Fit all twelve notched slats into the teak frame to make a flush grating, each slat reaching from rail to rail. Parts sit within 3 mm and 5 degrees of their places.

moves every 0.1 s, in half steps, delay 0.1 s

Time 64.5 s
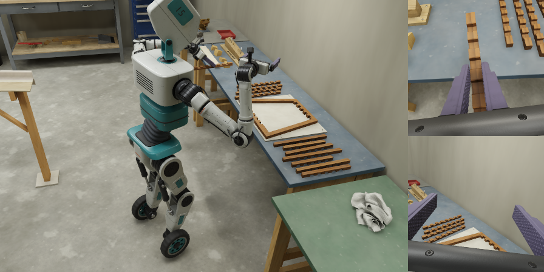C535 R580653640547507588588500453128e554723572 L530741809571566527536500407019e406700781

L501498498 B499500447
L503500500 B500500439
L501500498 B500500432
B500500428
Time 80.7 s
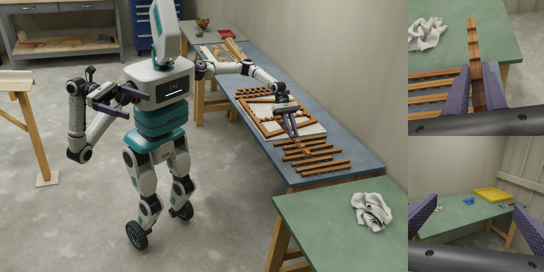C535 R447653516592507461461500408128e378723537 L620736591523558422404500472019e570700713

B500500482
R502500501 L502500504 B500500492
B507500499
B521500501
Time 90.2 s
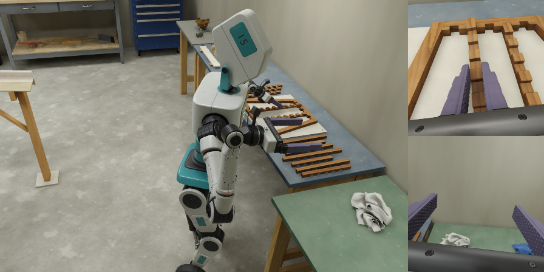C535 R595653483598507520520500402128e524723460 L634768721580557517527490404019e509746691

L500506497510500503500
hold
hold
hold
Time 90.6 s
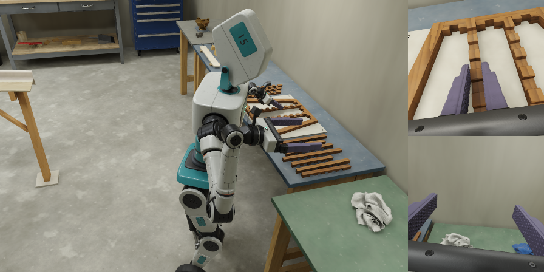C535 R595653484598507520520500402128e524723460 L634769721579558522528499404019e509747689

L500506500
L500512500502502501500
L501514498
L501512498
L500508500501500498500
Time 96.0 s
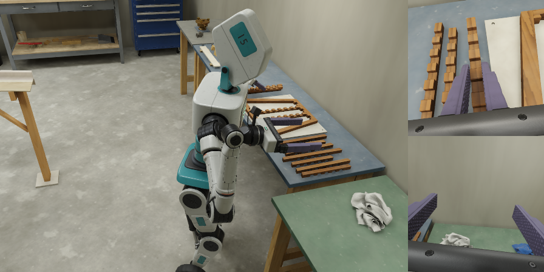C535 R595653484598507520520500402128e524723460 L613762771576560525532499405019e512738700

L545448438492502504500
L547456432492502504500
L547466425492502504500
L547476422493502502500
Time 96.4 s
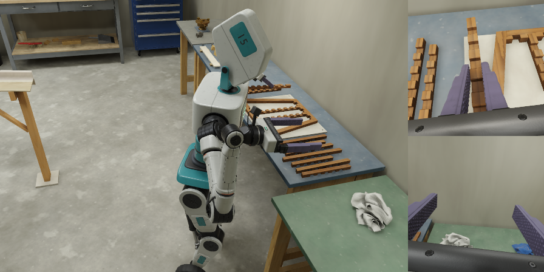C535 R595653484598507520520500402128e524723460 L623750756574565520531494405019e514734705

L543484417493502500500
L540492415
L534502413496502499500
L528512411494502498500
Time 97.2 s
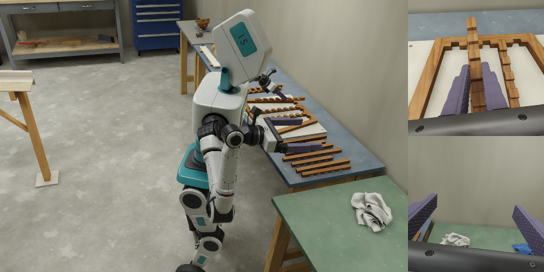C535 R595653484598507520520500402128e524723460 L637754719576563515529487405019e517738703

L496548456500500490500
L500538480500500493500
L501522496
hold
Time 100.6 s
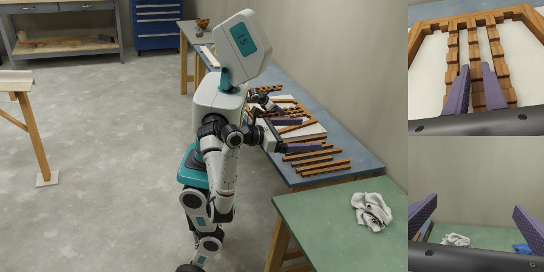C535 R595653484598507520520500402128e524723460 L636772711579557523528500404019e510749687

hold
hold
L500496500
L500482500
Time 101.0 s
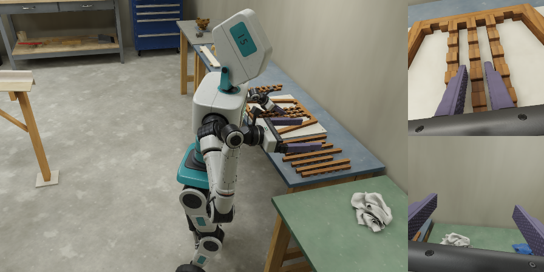C535 R595653484598507520520500402128e524723460 L636773711579557523528500404029e510749687

L501466506
L504458534500500507500
L507456566497500510500
L504458584497500508500
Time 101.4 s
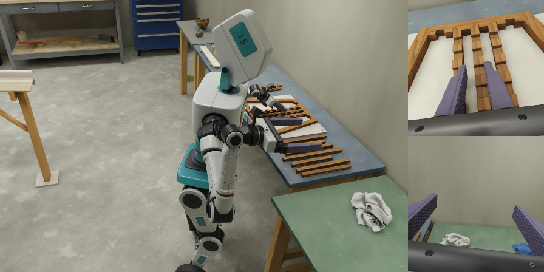C535 R595653483598507520520500402128e524723460 L637766714577559523528501404029e512746692

L494464591499500504500e508454549
L483470595500500503500
L474476596
L468480594
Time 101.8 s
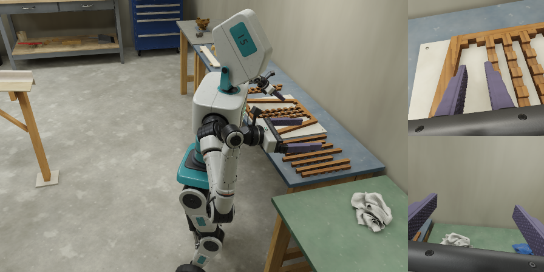C535 R595653484598507520520500402128e524723460 L635758734575563522528500404029e514737704

L462486592
L455490592501498498500
L451492591e503510492
L450498588502500497500e509518492
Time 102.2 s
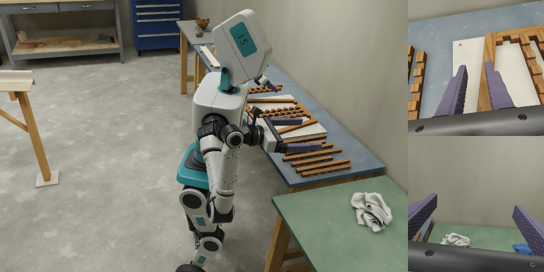C535 R595653484598507520520500402128e524723460 L627755755575563522528500404029e512732706

L450504585502500497500e506504499
L444508586502498497500
L447510583502498494500
L459516570502500494500
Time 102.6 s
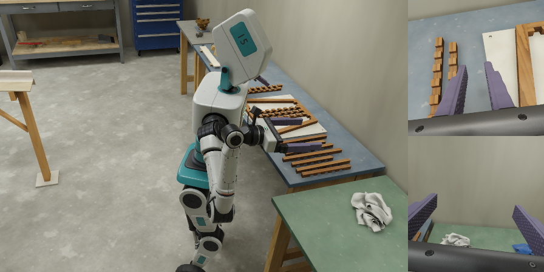C535 R595653484598507520520500402128e524723460 L615755774577560522528500404029e514733706

L474516551504500495500
L488510526
L497502508
hold
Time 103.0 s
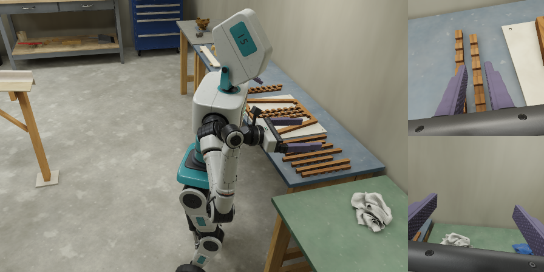C535 R595653484598507520520500402128e524723460 L609758785579557523528500404029e517733707

hold
L515522507
L531542512499500502500
L531548509
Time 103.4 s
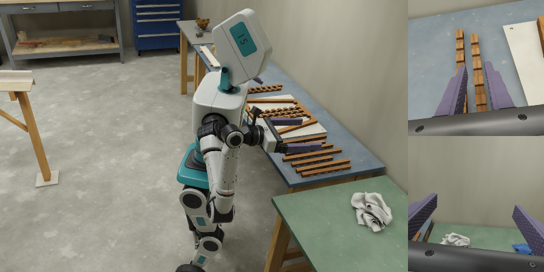C535 R594653483598507520520500402128e524723460 L610760786579557523528501404029e518734707

L518546506
L506540502
L502536501
L500530500
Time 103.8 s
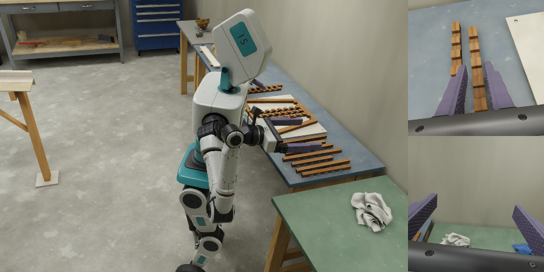C535 R595653484598507520520500402128e524723460 L614769788579557523528500404029e523736708

L498524499
hold
L500502500
hold
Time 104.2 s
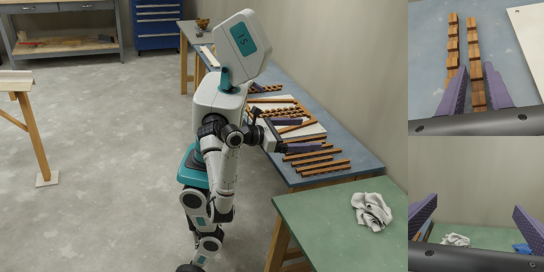C535 R595653484598507520520500402128e524723460 L614775787578558523528500404029e524737707

L500500500500500500471
hold
hold
hold
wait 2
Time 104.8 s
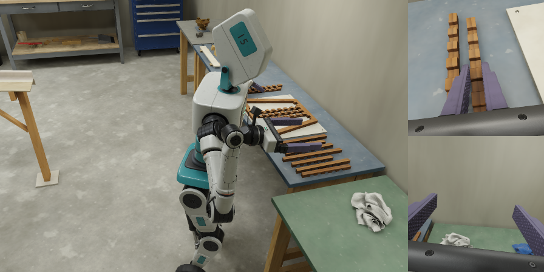C535 R595653484598507520520500402128e524723460 L614775787579558523528500404019e524737707

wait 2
L500482500
L502464497
L513452483496500502500e492488507
L525450464492500504500
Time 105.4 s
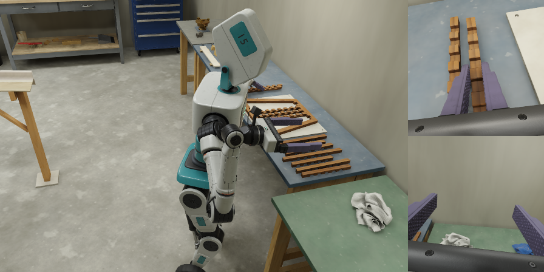C535 R595653484598507520520500402128e524723460 L614771787578558523528500404019e523736707

L538456444490500503500
L546466427490500500500
L548474418491500498500
L543478414493500500500
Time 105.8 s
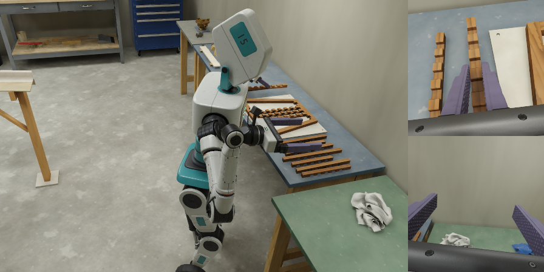C535 R595653484598507520520500402128e524723460 L622761776577560520529495404019e520734708

L535482408493502500500
L529488406491502498500
L520496405
L510502402495500496500
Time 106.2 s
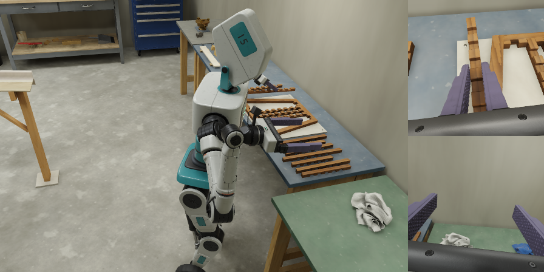C535 R595653484598507520520500402128e524723460 L631757756577561517529489405019e517736706

L499510403
L491518413496502495500
L492528441
L496532472500500497500
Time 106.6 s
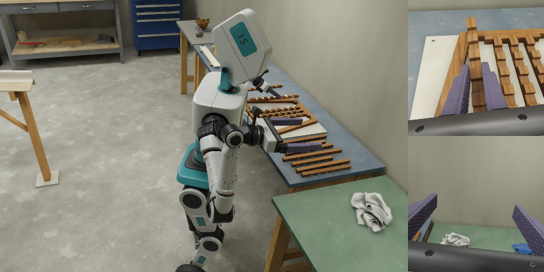C535 R595653483598507520520500402128e524723460 L631760735579559516529487405019e511741697

L500520490
L500506497
hold
hold
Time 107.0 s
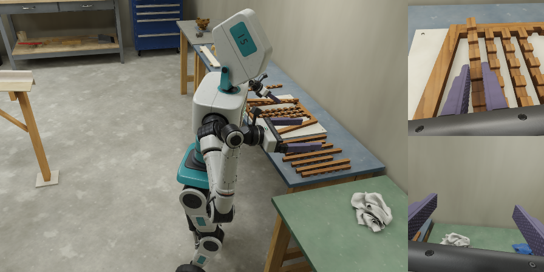C535 R595653484598507520520500402128e524723460 L631764731580558516529486405019e509744693

hold
hold
L497510500500502500500
L496518502
L496516502
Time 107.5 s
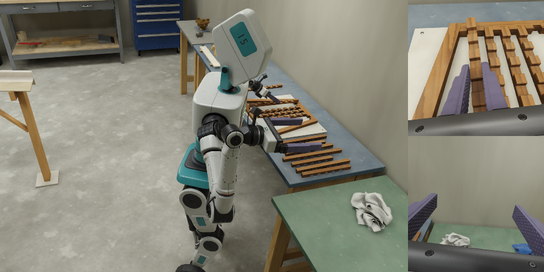C535 R595653484598507520520500402128e524723460 L630765731580558515528486405019e509744693

L500512500
L504506501
L504502501501500498500
L503502502
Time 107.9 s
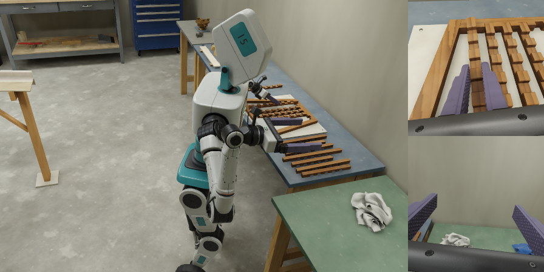C535 R595653484598507520520500402128e524723460 L631768731580558515528486405019e509744692

L500502503500500497500
L499502504
L498502506
L498502506506500502500
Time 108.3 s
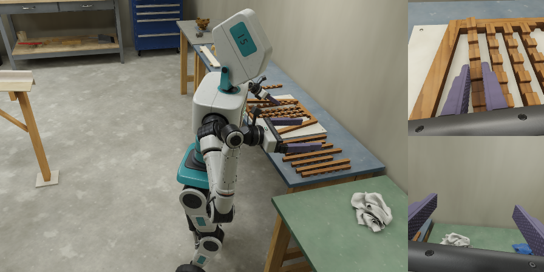C535 R595653483598507520520500402128e524723460 L630768731581557515528486405019e509745691

L498504503512500504500
L499508502516500505500
L498508499516500505500
L498504499510500503500
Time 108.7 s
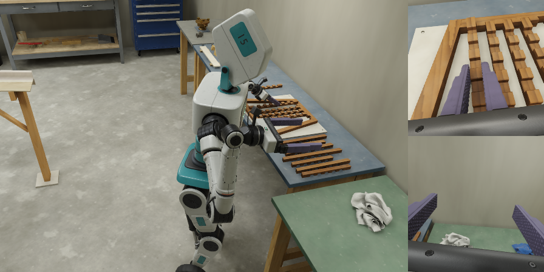C535 R595653483598507520520500402128e524723460 L631769731579557520528495404019e509745691

hold
hold
hold
L500508500503500502500
L502514501
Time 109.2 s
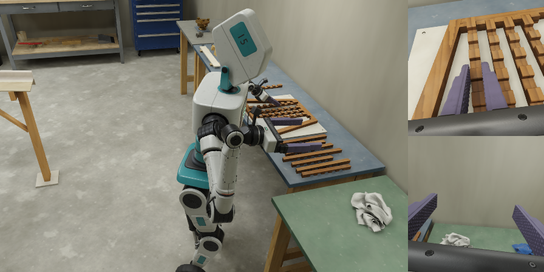C535 R595653484598507520520500402128e524723460 L630769731579558522528498404019e508746690

L502514501503500500500
L500510500
L500508500
L500506500500500500510
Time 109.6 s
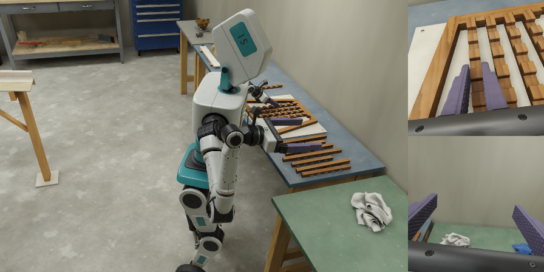C535 R595653484598507520520500402128e524723460 L631772731579557523528500404019e509747689

L500504500500500500500
hold
hold
L500496500
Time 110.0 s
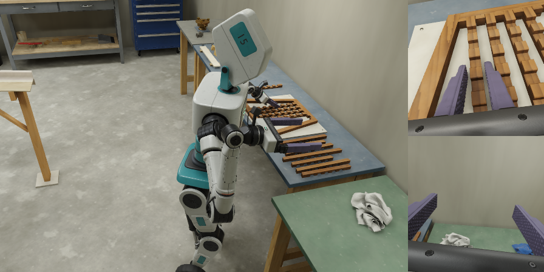C535 R595653484598507520520500402128e524723460 L631773731578558523528500404029e509747689

L500482500
L498466506
L494462534
L492464567501500498505
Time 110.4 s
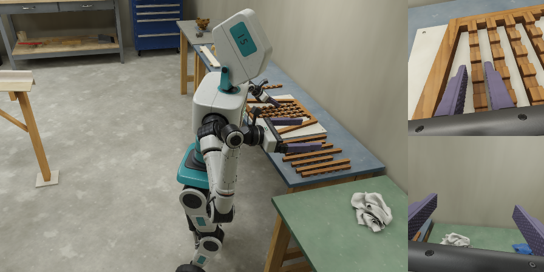C535 R595653484598507520520500402128e524723460 L630769732578558523528500404029e509746690

L487472586501500496500
L485478592
L481480594
L478482594501498498500
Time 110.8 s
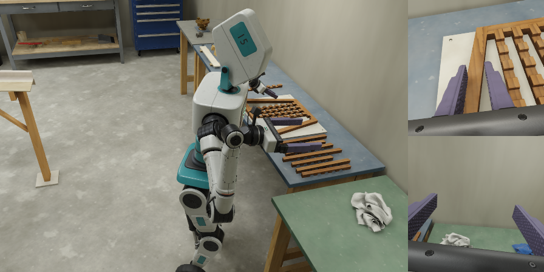C535 R595653484598507520520500402128e524723460 L628762749579556523528500404029e509739698

L475486595
L474490593
L474492593
L471494594501498498500
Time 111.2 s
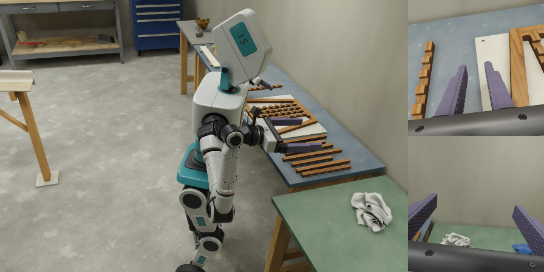C535 R595653484598507520520500402128e524723460 L622759770580556523528500404034e513734705

L468496594
L468498588
L475500572
L483500552
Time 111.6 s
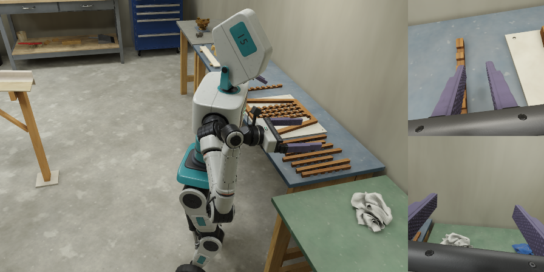C535 R595653484598507520520500402128e524723460 L615758790580555523528500404034e521730711

L490500530
hold
hold
hold
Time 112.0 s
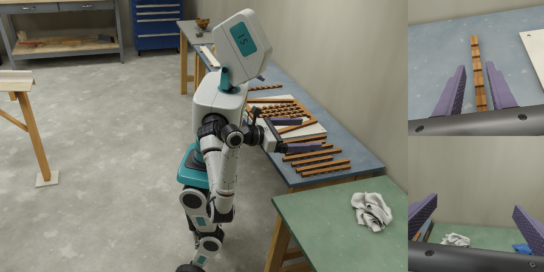C535 R595653484598507520520500402128e524723460 L613758798580555524528500404034e526727714

hold
hold
L515520504
L531540509
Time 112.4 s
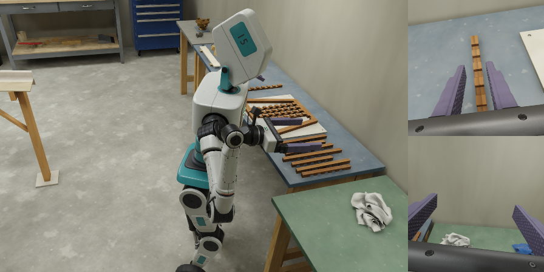C535 R595653484598507520520500402128e524723460 L613758798580555524529500404034e525727714

L528546509
L516544505
L506540502
L502536501
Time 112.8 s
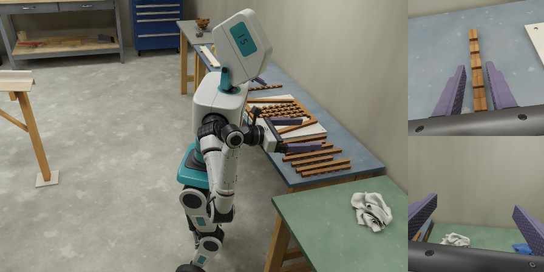C535 R595653484598507520520500402128e524723460 L618769799580555524529500404034e532729715

L500530500
L500522500
L500512500
hold
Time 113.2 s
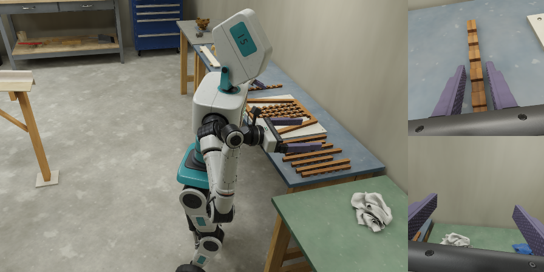C535 R595653484598507520520500402128e524723460 L619775799580555524529500404034e535730714

hold
L500500500502500501466
hold
hold
